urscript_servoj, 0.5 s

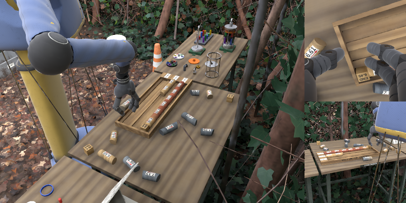R joints 73 68 -109 131 -66 -27 107, 438 -375 108, 1 0 -100, 76 65 1, 39, tips 0 -31 176, 15 30 178, -15 30 178. Torso joints 866. Base. Camera 605 -1410 953, -3 79 -61, 100 1 -4
servoj([1.2825, 1.1909, -1.9107, 2.2777, -1.1501, -0.4792, 1.8621])
rq_move(190)
set_thumb([0.000, -0.031, 0.176])
set_index([0.015, 0.030, 0.178])
set_middle([-0.015, 0.030, 0.178])
set_torso([0.866])
set_base([0.000, 0.000, 0.0000])

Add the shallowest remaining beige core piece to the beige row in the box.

servoj([1.1908, 1.4183, -1.9266, 2.2665, -0.9994, -0.5021, 2.2483])
set_index([0.015, 0.029, 0.178])
set_middle([-0.015, 0.029, 0.178])
set_torso([0.865])
set_base([0.000, 0.000, 0.0002])
